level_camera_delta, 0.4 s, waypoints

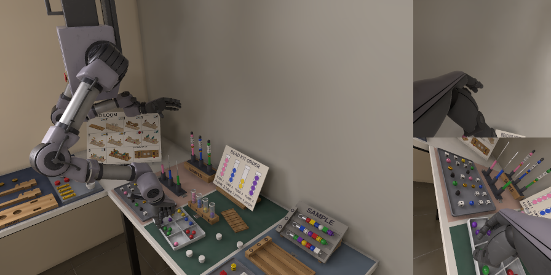R -205 766 910, 0 98 -20, 22 19 96, 10, tips 15 29 125, 22 64 126, 5 43 74, -11 40 66, -27 38 59. L -196 456 1386, 75 22 -62, -65 37 -66, 96, tips 15 12 123, 26 -105 124, 5 -106 125, -16 -106 121, -40 -102 103. Base. Camera 1560, -1 41 91, 100 3 0

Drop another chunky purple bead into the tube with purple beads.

R500487505501499500499t500499500i500500500m500500499r500500499l500500500 L500500500t500500500r500500500 B500500500
